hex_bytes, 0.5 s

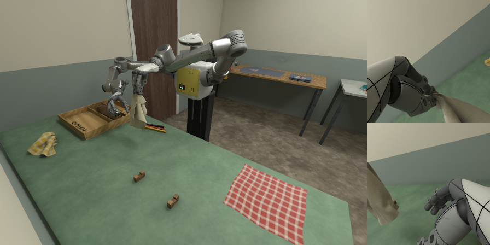R -354 445 893, 59 64 -49, -52 -17 -84, 53, tips 13 16 134, 25 86 135, 7 86 135, -12 86 131. L -211 268 755, -22 94 -26, 62 34 71, 0, tips 18 -48 133, 28 -57 137, 6 -46 133, -11 -52 132. Base. Camera 1410, 1 50 87, 100 -3 0

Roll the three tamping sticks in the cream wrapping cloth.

8008008008008008007C6800800800800800800800800800800800800800800800800800800FFF800800800800800800800800800800800800800800800
